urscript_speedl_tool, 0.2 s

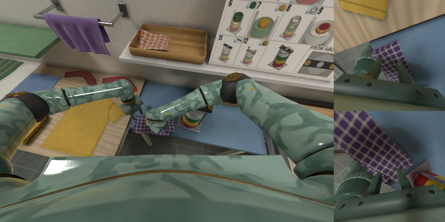R -20 605 239, 11 97 23, 60 -25 76, 42. L -174 592 297, 11 98 -16, 70 4 71, 43. Base. Camera 662, 0 88 48, 100 0 0

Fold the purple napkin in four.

speedl(in_tool([0.017, -0.031, -0.012, -0.13, 0.13, 0.58]), a=5) # right
rq_move(157) # right
speedl(in_tool([0.006, 0.055, -0.012, 0.12, -0.04, 0.63]), a=5) # left
rq_move(155) # left
set_base([0.000, 0.000, 0.00])
